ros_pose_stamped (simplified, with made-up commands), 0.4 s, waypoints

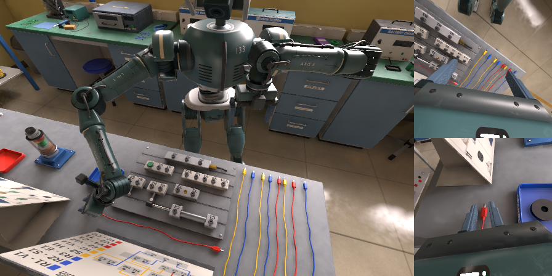R 474 -529 36, -9 -76 -64, -99 12 0, 26. L 347 60 282, 0 0 -100, 0 100 0, 110. Base. Camera 801 -134 710, -67 8 -74, 11 99 1
right_pose: {position: {x: 0.4738, y: -0.5293, z: 0.0363}, orientation: {x: 0.599, y: -0.680, z: 0.281, w: 0.316}}
right_gripper: {position: 0.0258}
left_pose: {position: {x: 0.3472, y: 0.0596, z: 0.2816}, orientation: {x: 0.001, y: -1.000, z: 0.000, w: 0.000}}
left_gripper: {position: 0.1100}
base: {forward: 0.0000, left: 0.0000, turn_left: 0.000}

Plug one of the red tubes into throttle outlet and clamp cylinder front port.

right_pose: {position: {x: 0.4760, y: -0.5284, z: 0.0185}, orientation: {x: 0.596, y: -0.683, z: 0.280, w: 0.317}}
left_pose: {position: {x: 0.3472, y: 0.0597, z: 0.2813}, orientation: {x: 0.001, y: -1.000, z: 0.000, w: 0.000}}
base: {forward: 0.0000, left: 0.0001, turn_left: 0.000}
